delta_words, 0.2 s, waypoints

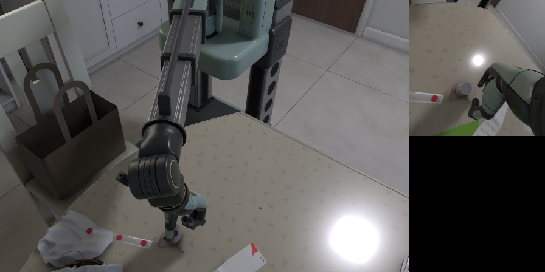R -44 713 401, -8 94 -33, 57 32 76, 18, tips 17 24 106, 17 70 108, 6 43 74, -10 40 66. Camera 759, 1 72 70, 100 -1 0

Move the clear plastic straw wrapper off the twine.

R left 13 up 13 away 2 tipaway 3 cw 21 tipright 1 open 1t500500500i500500499m500500499r500500500
